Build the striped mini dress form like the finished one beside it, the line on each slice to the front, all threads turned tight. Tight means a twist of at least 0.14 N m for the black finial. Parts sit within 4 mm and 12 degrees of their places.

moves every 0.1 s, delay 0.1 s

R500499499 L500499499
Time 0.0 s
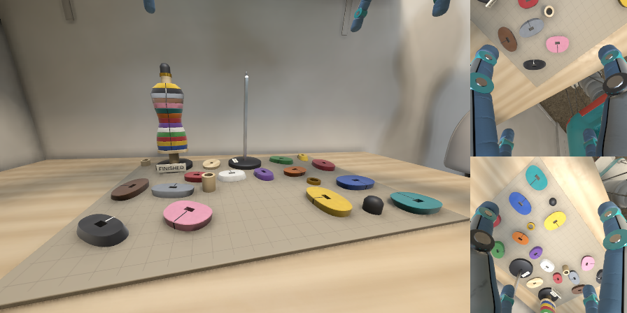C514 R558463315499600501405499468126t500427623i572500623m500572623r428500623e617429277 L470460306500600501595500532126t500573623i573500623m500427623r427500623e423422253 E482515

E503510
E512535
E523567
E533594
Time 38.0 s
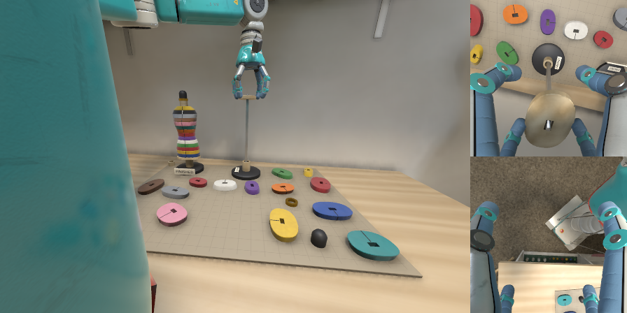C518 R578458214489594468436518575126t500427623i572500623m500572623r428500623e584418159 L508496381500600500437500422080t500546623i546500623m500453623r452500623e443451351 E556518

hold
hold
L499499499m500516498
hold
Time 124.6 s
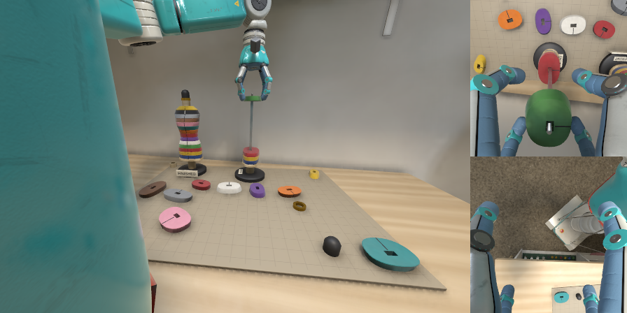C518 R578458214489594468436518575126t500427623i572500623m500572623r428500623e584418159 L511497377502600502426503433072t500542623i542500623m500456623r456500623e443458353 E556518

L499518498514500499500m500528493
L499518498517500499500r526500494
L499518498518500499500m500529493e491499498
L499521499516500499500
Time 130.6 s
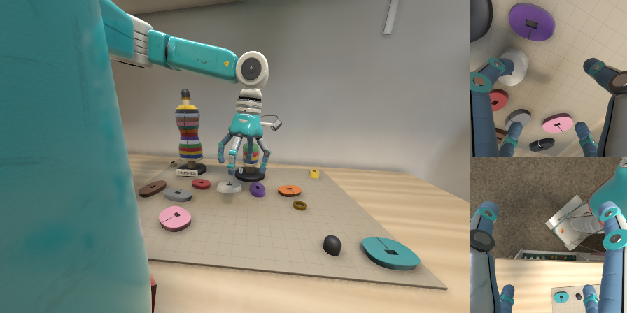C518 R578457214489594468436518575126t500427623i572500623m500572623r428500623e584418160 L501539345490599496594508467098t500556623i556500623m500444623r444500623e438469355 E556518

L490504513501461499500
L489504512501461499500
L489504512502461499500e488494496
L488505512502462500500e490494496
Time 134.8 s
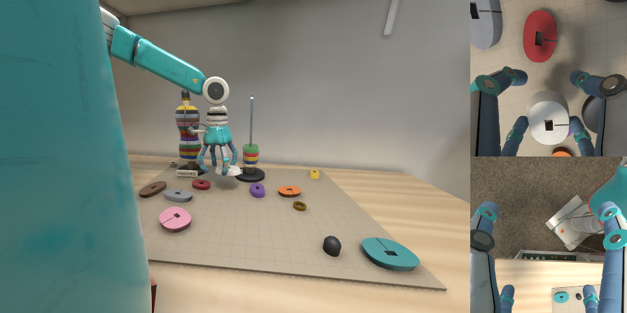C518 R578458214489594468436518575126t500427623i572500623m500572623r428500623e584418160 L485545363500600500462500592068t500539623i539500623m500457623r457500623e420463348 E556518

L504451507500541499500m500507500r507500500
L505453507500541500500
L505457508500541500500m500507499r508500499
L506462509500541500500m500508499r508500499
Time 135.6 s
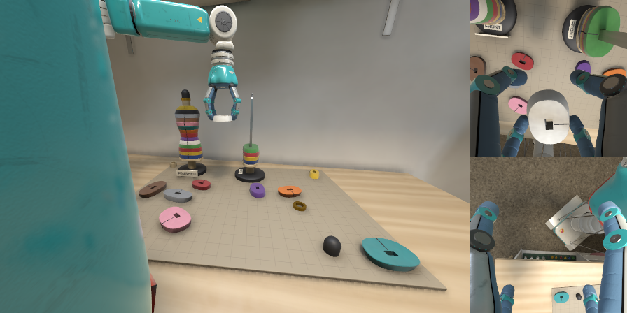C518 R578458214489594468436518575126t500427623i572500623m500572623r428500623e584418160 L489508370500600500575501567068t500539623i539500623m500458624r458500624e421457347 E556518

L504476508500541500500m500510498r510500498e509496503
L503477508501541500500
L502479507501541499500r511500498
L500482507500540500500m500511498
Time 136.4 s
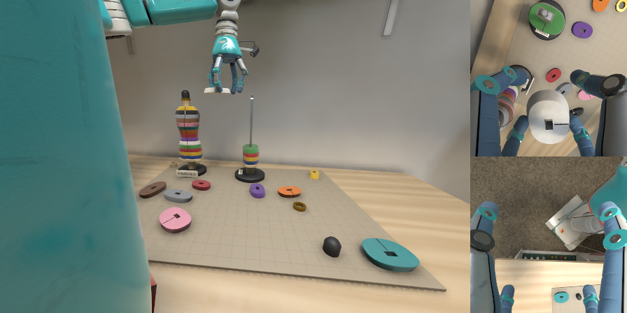C518 R578458214489594468436518575126t500427623i572500623m500572623r428500623e584418159 L491491377500600500587500451067t500539623i539500623m500459623r459500623e428457349 E556518

L506490504500541499500
L507491504500541500500m500513498r513500498
L509493504500541500500m500513497
L510495504500540500500e513499503
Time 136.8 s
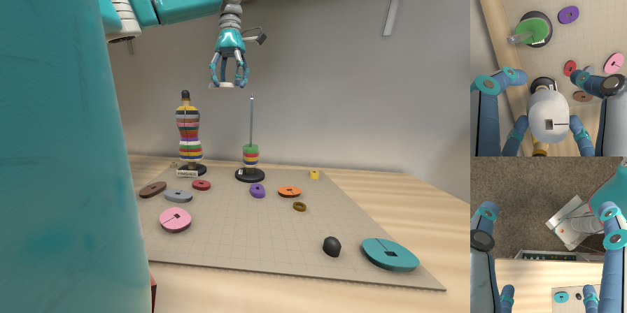C518 R578458214489594468436518575126t500427623i572500623m500572623r428500623e584418159 L494487379500600500543500410067t500539623i539500623m500459623r459500623e432457351 E556518

L512497505501540500500m500514497e514499503
L514498506501541499500r514500497e516502504
L516500507500541499500e518503504
L517501508500541500500r515500497
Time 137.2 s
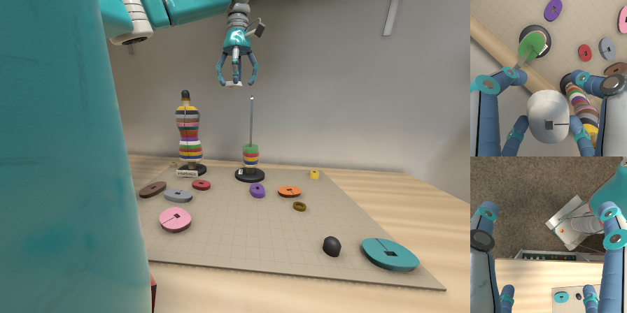C518 R578458214489594468436518575126t500427623i572500623m500572623r428500623e584418160 L500486382500600500483500402067t500539623i539500623m500459623r459500623e438457352 E556518

L519502509500539500500m500515497
L519503509500536500500
L516503508501529500500m500516497
L512502506501520500500r515500497
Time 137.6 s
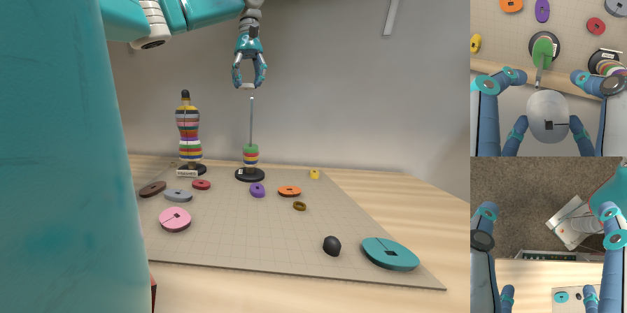C518 R578458214489594468436518575126t500427623i572500623m500572623r428500623e584418159 L508487386500600500431500428067t500539623i539500623m500459623r459500623e448459354 E556518

L506501502500511500500r516500497
Lm500517497
hold
hold
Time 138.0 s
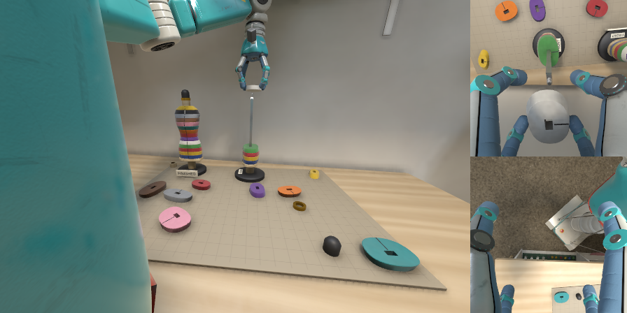C518 R578458214489594468436518575126t500427623i572500623m500572623r428500623e584418159 L511488387500600500418500443067t500539623i539500623m500459623r459500623e452460354 E556518

L497500491500499499500r517500497
L496502482501499498500m500518496
L495502478501500497500
L495500480
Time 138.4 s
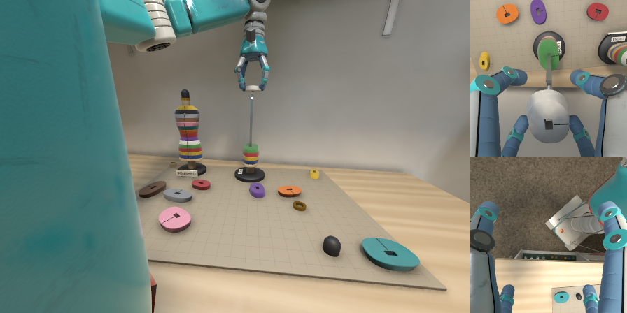C518 R578458214489594468436518575126t500427623i572500623m500572623r428500623e584418159 L511489384501600501419501442067t500539623i539500623m500459623r459500623e448460354 E556518

L497500486500500499500m500519496r517500497
L499502493r518500497
L499507497
L499511498m500520496
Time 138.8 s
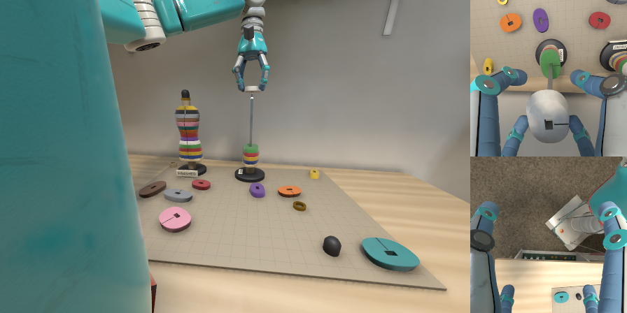C518 R578458214489594468436518575126t500427623i572500623m500572623r428500623e584418160 L510490378503600502419503442067t500539623i539500623m500459623r459500623e443460354 E556518

L499512499r518500496
L499510500
L499506500r519500496
Lm500521495
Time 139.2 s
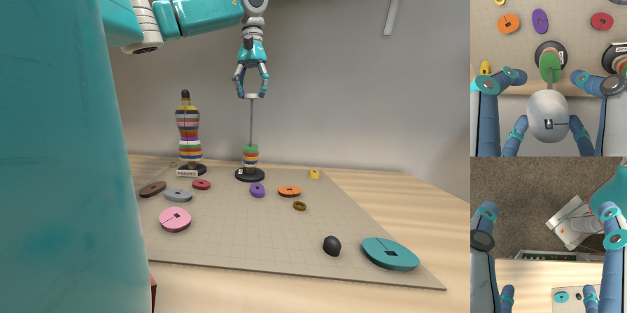C518 R578458214489594468436518575126t500427623i572500623m500572623r428500623e584418159 L510496377503600501419503442067t500539623i539500623m500459623r459500623e442462354 E556518

hold
hold
hold
Lm500522495r520500495
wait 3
Lm500523494r520500495
hold
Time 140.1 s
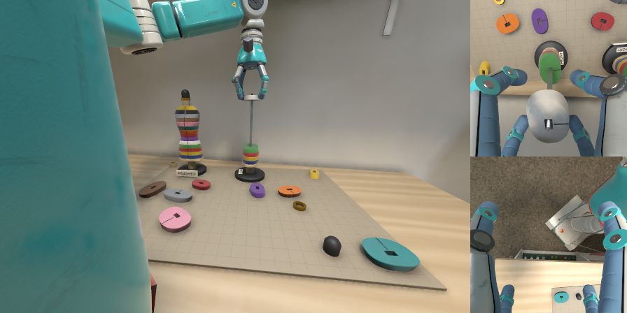C518 R578458214489594468436518575126t500427623i572500623m500572623r428500623e584418159 L509496377503600501419503442067t500539623i539500623m500459623r459500623e442462354 E556518

L500504499502499499500
L500512498505499499500r521500495
L499517498509500498500m500524494
L499517499514500497500
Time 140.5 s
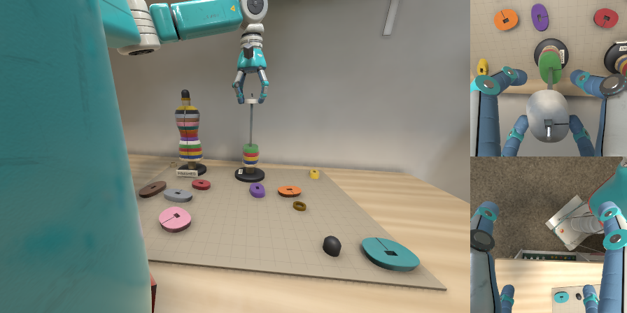C518 R578458214489594468436518575126t500427623i572500623m500572623r428500623e584418159 L510500377504600507419507442067t500539623i539500623m500459623r459500623e440462354 E556518

L498516498516499497500
L499516498517499497500
L500519499516500497500m500525493
L499524499513500498500
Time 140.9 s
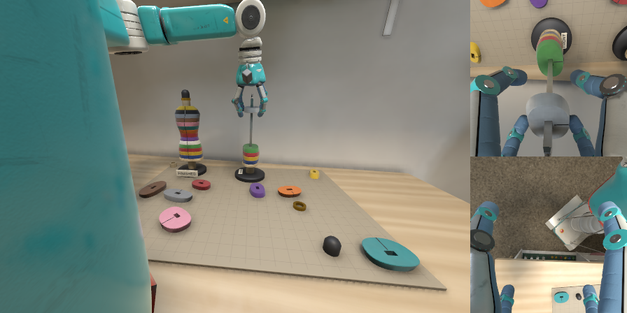C518 R578458214489594468436518575126t500427623i572500623m500572623r428500623e584418160 L510507377508595531420525445067t500539623i539500623m500459623r459500623e434463353 E556518

L499530499507500499500r522500494
L499537499500500500500
L499540499496500500500
L499540499496500500500e505512503
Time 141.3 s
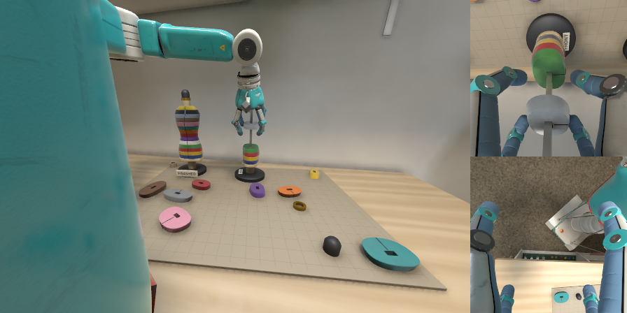C518 R578458214489594468436518575126t500427623i572500623m500572623r428500623e584418159 L510522378509592538421530447066t500539623i539500623m500460623r460500623e433466353 E556518

L499534499497500500500m500525493e505508502
L499526499497500501500e504508502
L499515499
Lr523500494
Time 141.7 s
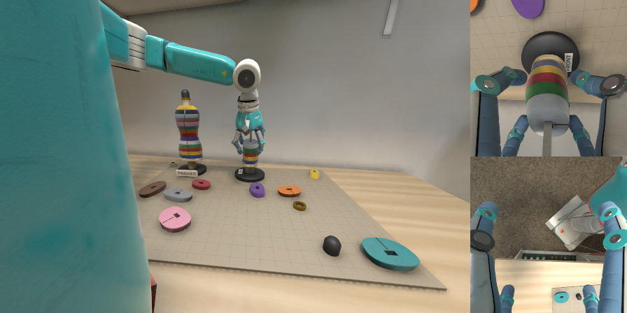C518 R578458214489594468436518575126t500427623i572500623m500572623r428500623e584418159 L510536377508594533420526446066t500539623i539500623m500460623r460500623e434471354 E556518

Lm500526493
L499501499
hold
L499500499
L499499499
Lr524500494
hold
L499499499
Lm500527493
Lt500501500i501500500m500526493
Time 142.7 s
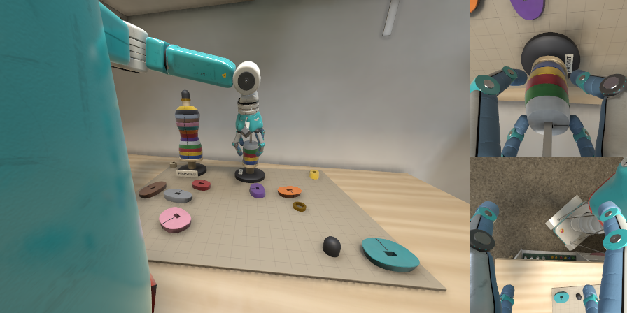C518 R578458214489594468436518575126t500427623i572500623m500572623r428500623e584418159 L510536377509594534420527446066t500539623i539500623m500460623r459500623e434472354 E556518

Lt500510500i510500500m500517496r515500497
Lt500513500i513500500m500512498r510500499
Lm500510499r507500499
Lm500508499r505500500
Li503500500m500506500r504500500
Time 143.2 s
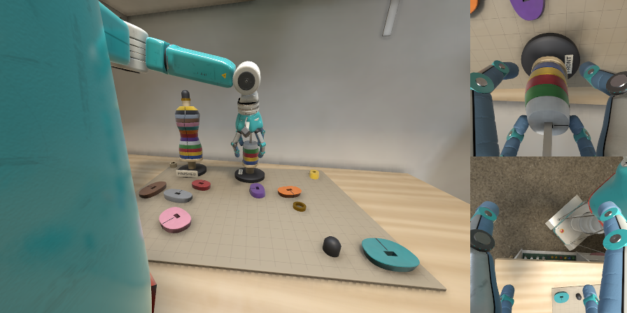C518 R578458214489594468436518575126t500427623i572500623m500572623r428500623e584418159 L510537377508594534420527446079t500552623i551500623m500459623r458500623e434472354 E556518

Lm500504500r502500500
Lm500502500r501500500
Lm500500499r498500500
Lm500498500r497500500
Lm500497500r495500500
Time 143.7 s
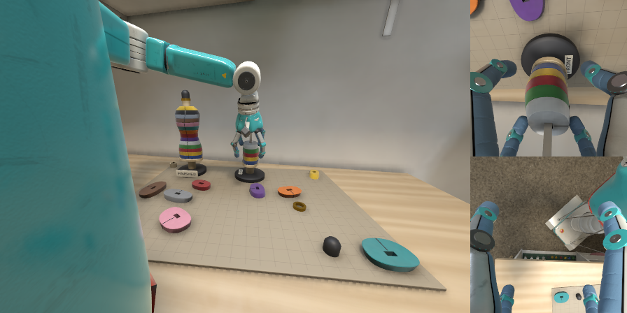C518 R578458214489594468436518575126t500427623i572500623m500572623r428500623e584418160 L510537377508594533420526446082t500552623i552500623m500457623r456500623e434472354 E556518

Lm500496500r494500500
Lm500495500r493500500
L500498500m500494500
Lm500494500
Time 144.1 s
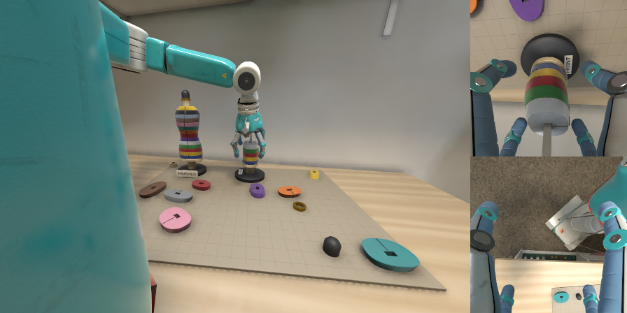C518 R578458214489594468436518575126t500427623i572500623m500572623r428500623e584418159 L510537377508594533420526446086t500552623i552500623m500452623r450500623e434472354 E556518

hold
hold
L498492494
L497483486
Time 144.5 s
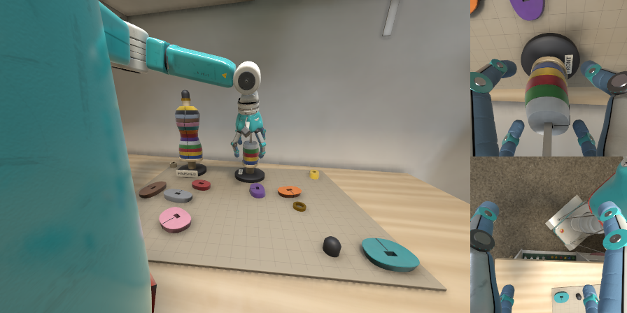C518 R578458214489594468436518575126t500427623i572500623m500572623r428500623e584418159 L509536376508594533420526446091t500552623i552500623m500448623r448500623e434471354 E556518

L496483473499499500500
L495491459497498500500
L500505456493495501500
L507520462487491503500
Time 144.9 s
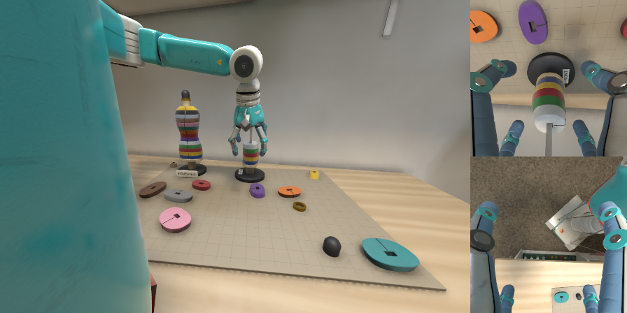C518 R578458214489594468436518575126t500427623i572500623m500572623r428500623e584418160 L508532363508595531422525443091t500552623i552500623m500448623r448500623e433469354 E556518

L512532471483490504500
L513539477482491503500
L510537483485492501500
L507528488490494500500
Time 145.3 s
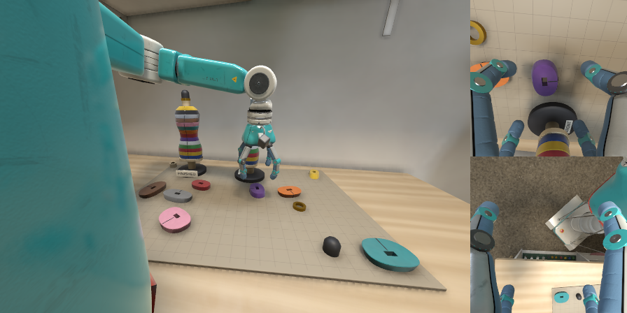C518 R578458214489594468436518575126t500427623i572500623m500572623r428500623e584418159 L513547351501600507430505429091t500552623i552500623m500448623r448500623e442478356 E556518

L504516493495497500500
L501506497
hold
hold
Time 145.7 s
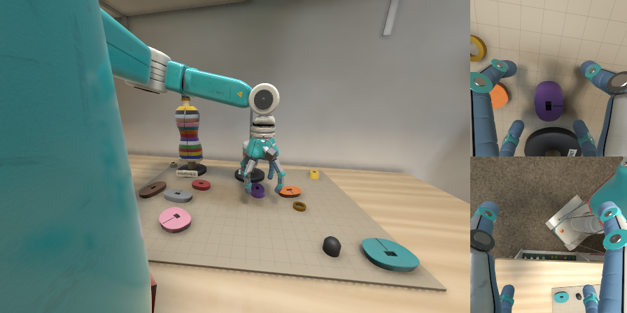C518 R578458214489594468436518575126t500427623i572500623m500572623r428500623e584418159 L515553348500600500433500426091t500552623i552500623m500448623r448500623e445483356 E556518

L500500501t500498500i499500500m500501500
L499510502500500500500t500497500i498500500m500502500r502500500
L499519503t500493500i492500500m500508500r508500500
L499521502t500500501i499500500m500501500r501500500
L499518500t500497500i494500500m500506500r505500500
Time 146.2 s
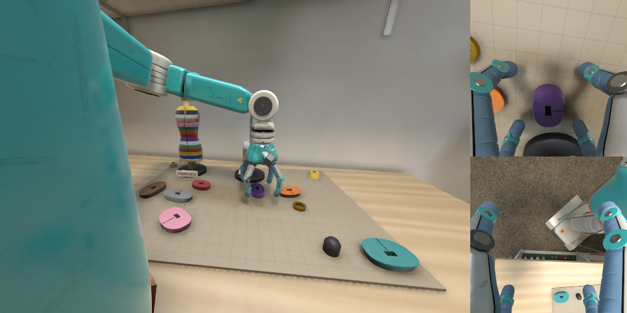C518 R578458214489594468436518575126t500427623i572500623m500572623r428500623e584418159 L515558349500600500433500426085t500549623i550500623m500450623r450500623e445485356 E556518

L499510500t500501500i500500499m500500499r500500499
L499503500t500499500i495500500m500505500r505500500
Li501500500m500499500r499500500
Lm500498500
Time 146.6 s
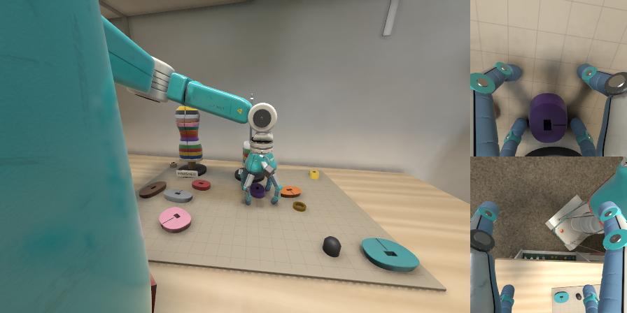C518 R578458214489594468436518575126t500427623i572500623m500572623r428500623e584418160 L515563349500600501433500426081t500548624i546500623m500454623r453500623e446488356 E556518

Lt500497499i496500500m500504500r504500500
Lt500489499i489500500m500511500r511500500
Lt500492500i493500500m500507500r508500500
Li493500499m500509499r509500499
Lt500490498i484500496m500518496r519500496
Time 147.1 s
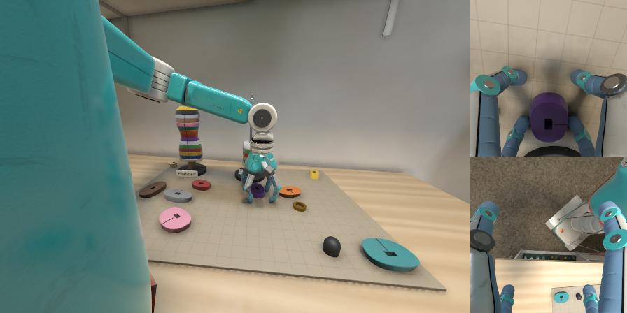C518 R578458214489594468436518575126t500427623i572500623m500572623r428500623e584418160 L515563349500600501433501426066t500539623i538500623m500460623r458500623e446488356 E556518

Lt500483496i475500493m500526493r528500493
Lt500484495i478500493m500525492r527500492
Lt500505502i510500503m500502501r503500501
L499497500
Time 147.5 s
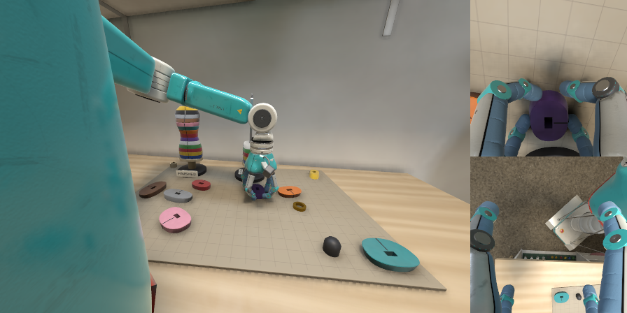C518 R578458214489594468436518575126t500427623i572500623m500572623r428500623e584418160 L515563349500600500433500426048t500524619i517500617m500462622r462500622e446488356 E556518

L500487500i517500505m500503501r503500501
L501474501m500505500r505500500
L503460502r506500500
L506451504500501500500m500506499
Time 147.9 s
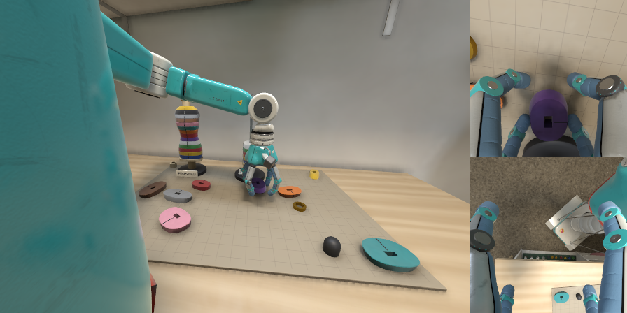C518 R578458214489594468436518575126t500427623i572500623m500572623r428500623e584418159 L515556349500600500433500426061t500535623i535500623m500461624r461500624e445485356 E556518

L507445505500502500500r507500499e503475501
Re500500501 L508442506500502500500m500507499e505475500
L509440508500502500500m500508499r508500498e506477499
L508440509500502500500r508500498
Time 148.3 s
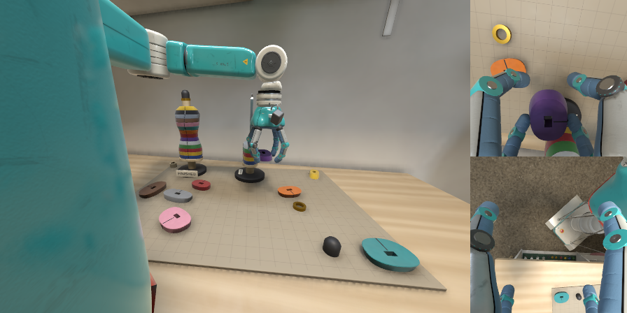C518 R578458214489594468436518575126t500427623i572500623m500572623r428500623e584418160 L519532352500600500431500427061t500535623i536500623m500461624r462500624e446475356 E556518

L506441511500502500500m500509498r508500498
L504442514r509500498
L501443519500501500500m500510498
L498445524500502500500m500510498
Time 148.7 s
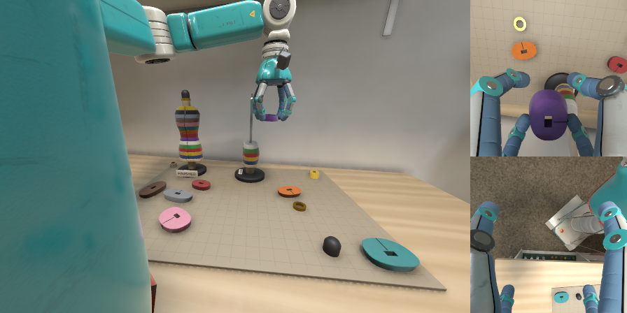C518 R578458214489594468436518575126t500427623i572500623m500572623r428500623e584418159 L521506358501600500430500429060t500535623i536500623m500462624r462500623e449467356 E556518

L493451531m500511498r510500498
L488460538501502501500e503482496
L483476543501503500500r511500498e500484497
L481491545501504500500m500512498e497493498
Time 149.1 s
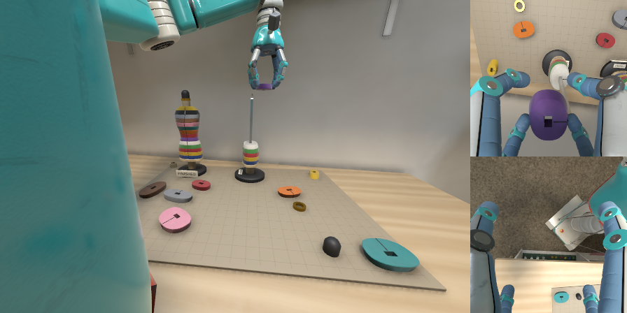C518 R578458214489594468436518575126t500427623i572500623m500572623r428500623e584418159 L517487372500600500427500431060t500535623i536500623m500462624r462500623e452459354 E556518

L483502538501504500500m500512497r511500497
L488505526500503500500m500513497r512500497
L493504513500502500500
Lm500513497r513500497
